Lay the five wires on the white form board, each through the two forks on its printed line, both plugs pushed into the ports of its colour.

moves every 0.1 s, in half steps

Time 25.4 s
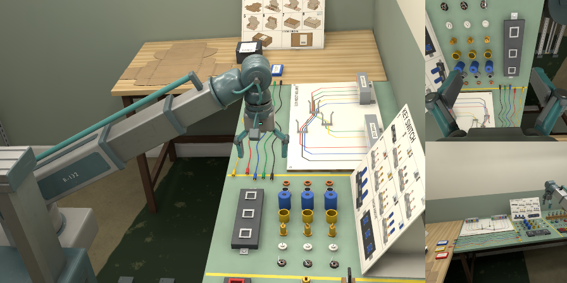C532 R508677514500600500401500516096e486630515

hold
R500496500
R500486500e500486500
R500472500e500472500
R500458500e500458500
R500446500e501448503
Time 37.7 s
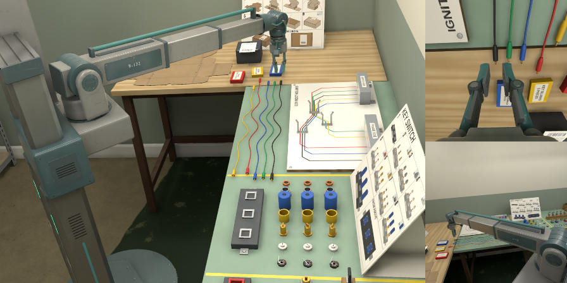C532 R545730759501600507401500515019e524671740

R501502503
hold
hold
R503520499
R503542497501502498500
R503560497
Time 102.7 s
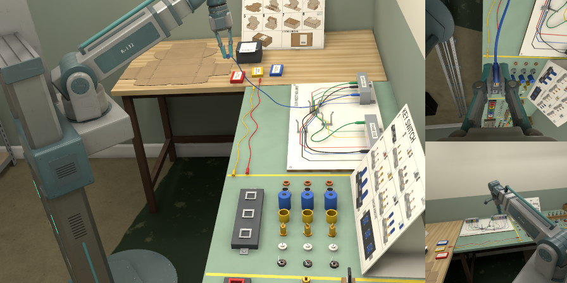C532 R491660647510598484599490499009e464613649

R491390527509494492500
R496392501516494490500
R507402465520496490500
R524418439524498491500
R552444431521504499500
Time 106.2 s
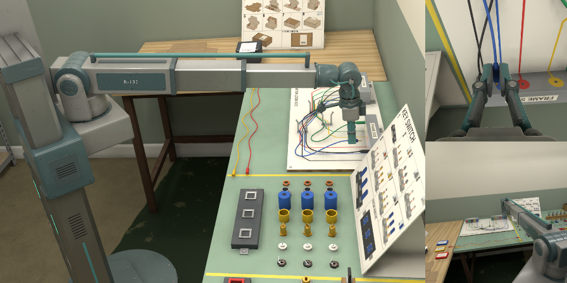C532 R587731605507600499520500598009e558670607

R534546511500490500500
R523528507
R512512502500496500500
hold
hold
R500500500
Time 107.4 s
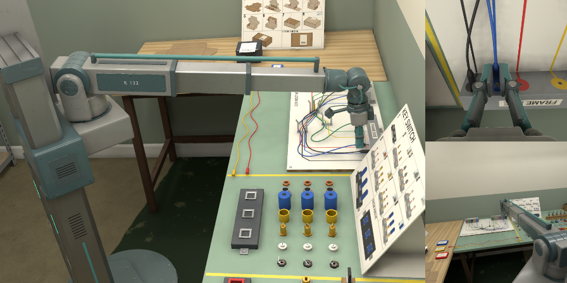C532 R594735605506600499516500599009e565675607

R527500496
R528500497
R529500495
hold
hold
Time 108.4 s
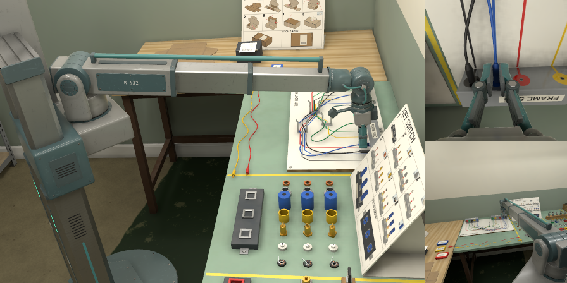C532 R596735605506600499516500599009e567675607

hold
R496500499500502500510
hold
hold
hold
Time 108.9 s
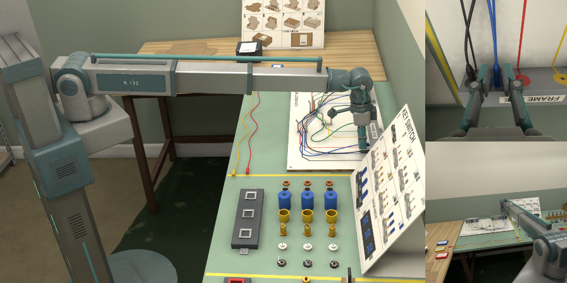C532 R595735605507600499516500599020e567675607

hold
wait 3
R497480503
R493460508500498500500
R475450532500494500500
R453454558500492500500
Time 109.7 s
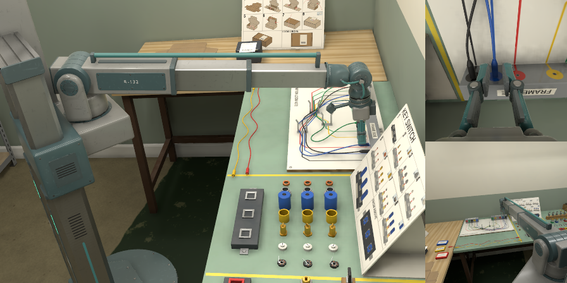C532 R594730607507600499515500599020e565670609

R436468580500490500500
R428476590500490500500
R427482594500488500500
R426484596500488500500
R424486595500488500500
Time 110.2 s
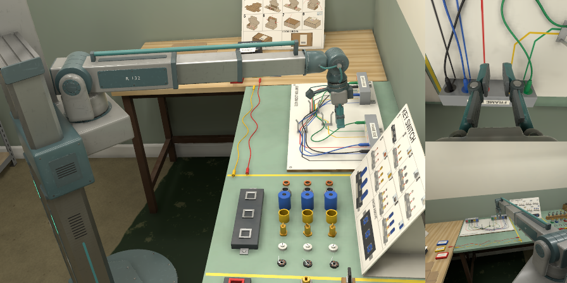C532 R579724626507600499507500600020e550665626

R424486595500488500500
R424486595501488498500
R424484595501488498500
R425486593500488500500
R430486591500488500500
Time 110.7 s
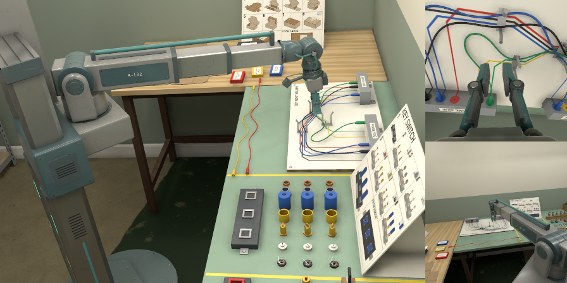C532 R563720648508600500498500600020e534662644

R442488574502490501500
R457490555502492501500
R475494532
hold
hold
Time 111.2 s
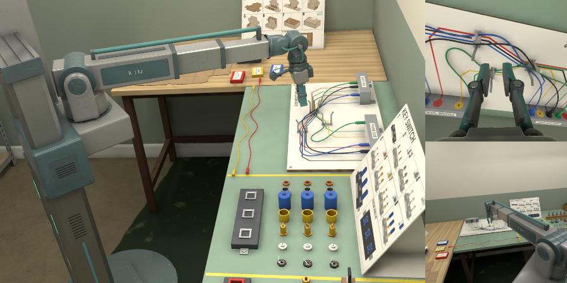C532 R554719659508600501492500600020e525661654

hold
hold
R493502521500494500500
R486506544501484498500
R474510578501472498500
R469512601501464498500
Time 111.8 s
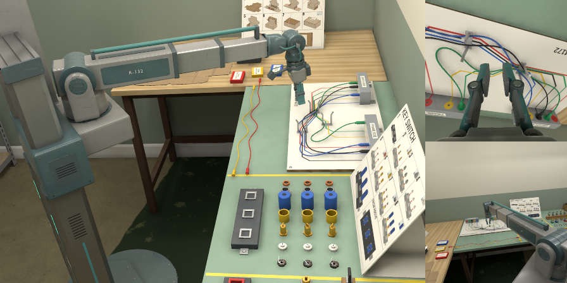C532 R552719666509600502484500599020e523661659

R463512618501458498500
R461514624501456498500
R461514626501456498500
R461514626501456498500
R461514626501454498500
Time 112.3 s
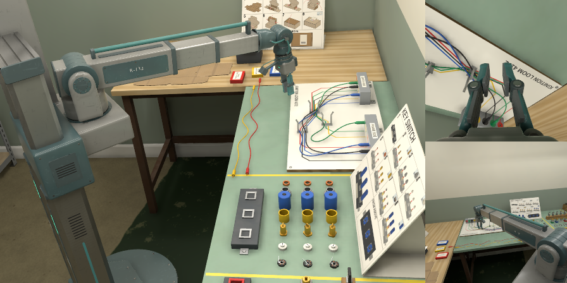C532 R545722693509600504453500588020e517664681

R461514626503454497500
R461514626503454497500
R461512626503456499500
R461512626503456499500
R461514626503456499500
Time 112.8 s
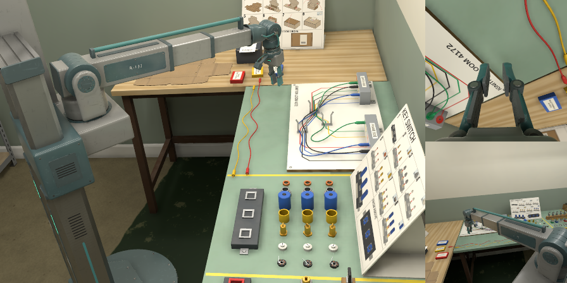C532 R536725721508599508426501567020e510667704

R461514626503454499500
R461514626503454499500
R461514626504454499500
R461514626504456499500
R461514624504456501500
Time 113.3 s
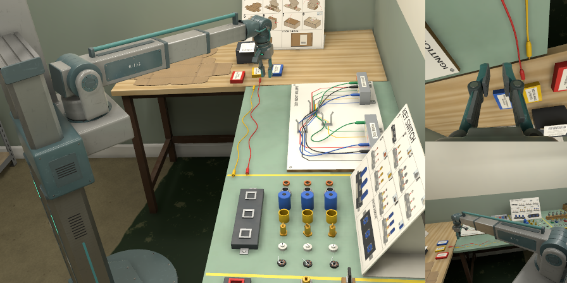C532 R528729749506599513407500537020e506670727

R463512618502458501500
R469510599502466501500
R476508572503474499500
R487504540
hold
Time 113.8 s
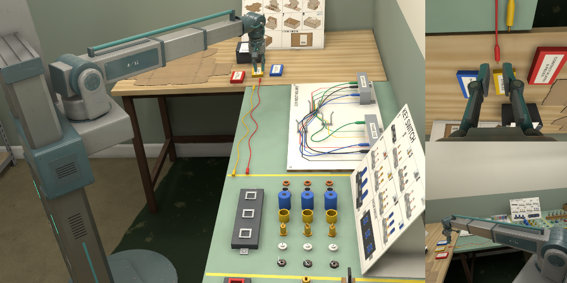C532 R522731770503599515401500514020e503672744

R499500504500498500500
hold
R500500500
R500502500
R500518500
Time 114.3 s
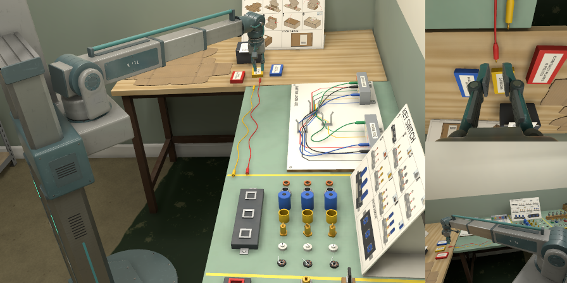C532 R522731770502599515401500513020e503672744

R501538498502502501500
R501554498
R501560498
R501556498499502502500
R500546500
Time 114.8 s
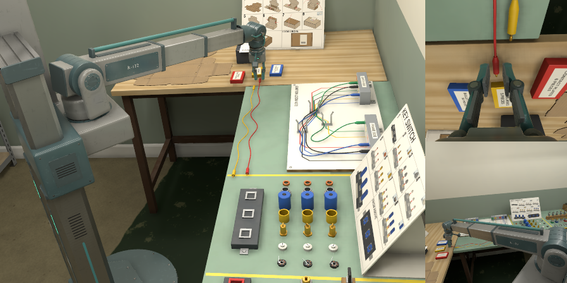C532 R522742770502599516401500514020e503681744

R500530500
hold
R500504500
hold
R500500500500500500481
hold
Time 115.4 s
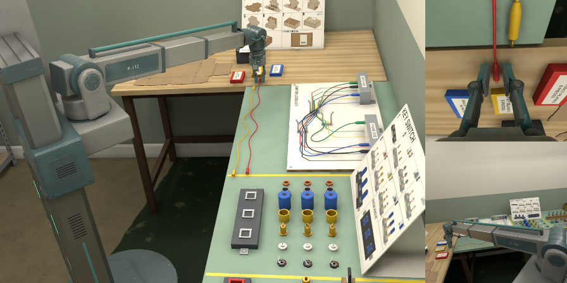C532 R522745770502599516401499515018e503685744

hold
hold
hold
hold
hold
hold
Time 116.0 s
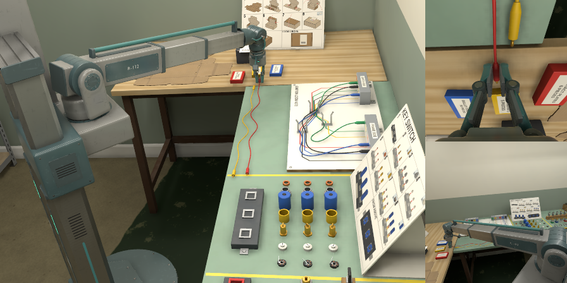C532 R522745770502599516401499515010e503685744

R504478499
R512454496500502500500
R530434487500510500500
R550432476499520502500
R567450469501532504500
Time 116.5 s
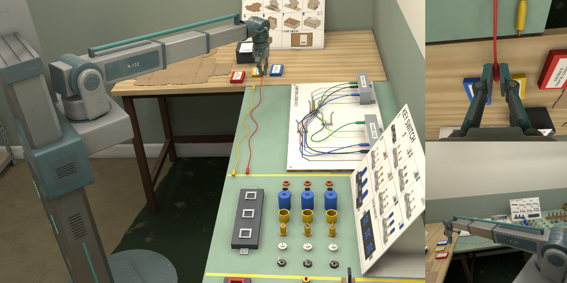C532 R528734767502599515402499522010e507676742

R576472466501538504500
R581490466503542505500
R581496466501542504500
R581496464501544503500
R581496464501544503500
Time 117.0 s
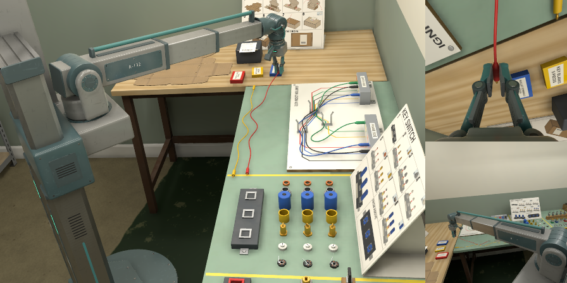C532 R546732759504599516415495552010e522673736

R581496464503544503500
R581498466503542503500
R581500464503542503500
R580500463503542503500
R581500464503544503500
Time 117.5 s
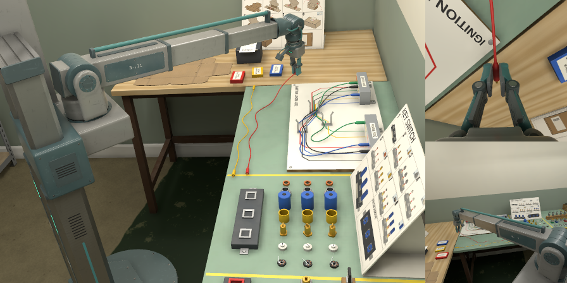C532 R563731751506598516436491576010e537673728

R581502466503544503500
R581502466504544501500
R579504465506542502500
R580504463506542502500
R580506463506542502500
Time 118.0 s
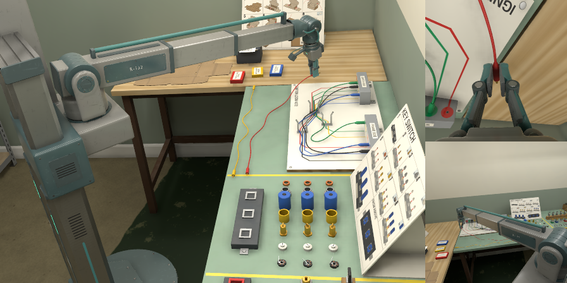C532 R579732743510598517462488592010e552674721

R581506464504544501500
R581506464504544501500
R581506466506544500500
R579506465506542500500
R576506466504540499500
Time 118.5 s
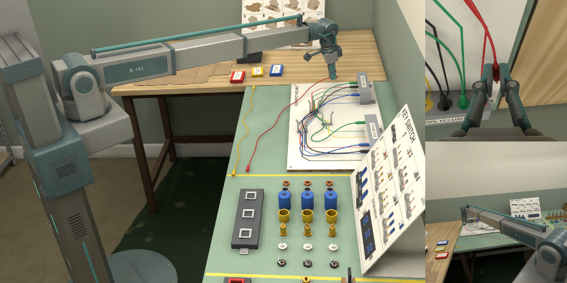C532 R599733734515597517497483599010e566675714

R574506467504536499500
R564508471502530501500
R552508477500522500500
R532504487
R515502494501506498500
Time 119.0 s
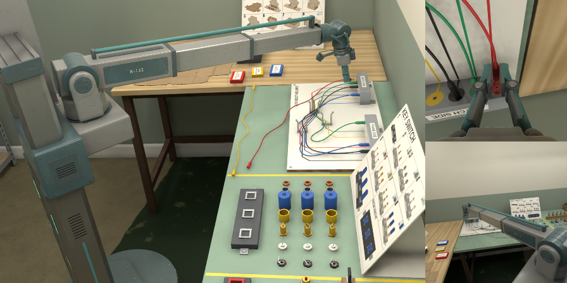C532 R610735729518597515515482597010e577677710

hold
hold
hold
R504498499
R511498497
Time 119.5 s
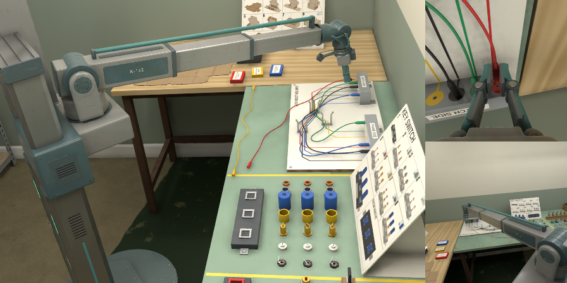C532 R611735729519597515516482597010e577677710

R518498497499500502500
R522500497
R524500497
R527500496
R531500495
